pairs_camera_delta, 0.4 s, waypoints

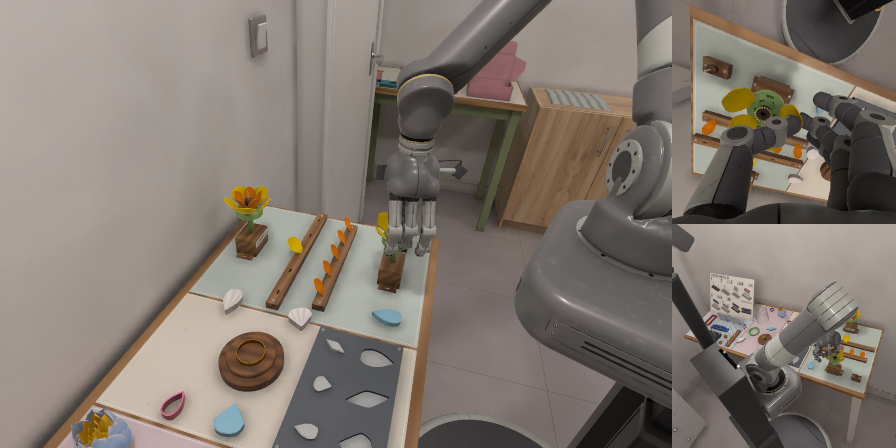R 131 16 794, -4 82 56, 3 57 -82, 0, tips 0 9 163, 30 46 178, 0 26 177, -30 46 178. Camera 602, 5 -82 -57

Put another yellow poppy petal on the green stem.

position x=+0 y=+3 z=+2 rotation rx=+0.1 ry=-0.4 rz=-0.2 thumb thumb_x=+0 thumb_y=+2 thumb_z=-1 index index_x=+0 index_y=+1 index_z=+0 middle middle_x=+0 middle_y=-11 middle_z=-3 ring ring_x=+0 ring_y=+1 ring_z=+0
